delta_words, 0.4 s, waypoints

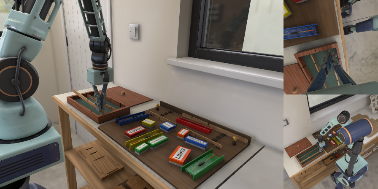R -182 369 863, -6 100 7, -74 0 -67, 3. Base. Camera 433, 0 34 94, 100 -1 0

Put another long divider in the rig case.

R right 1 down 8 tipnear 1 tipright 1 close 3 B500500500
